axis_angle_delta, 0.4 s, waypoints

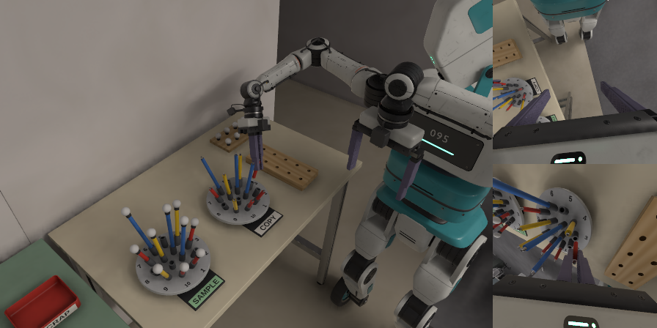R 363 -448 115, 30 47 -83, -90 -14 -42, 11. L 372 -29 356, 0 0 -100, 0 100 0, 128. Base. Camera 1049 285 988, -50 -57 -65, -75 66 0

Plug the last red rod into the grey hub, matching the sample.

right position: 0.6 -0.1 -0.6; rotation: -0.18 -0.89 -0.42 1.1; gripper: 0.0
left position: 0.0 0.0 0.0
base: 0.0 0.0 0.0
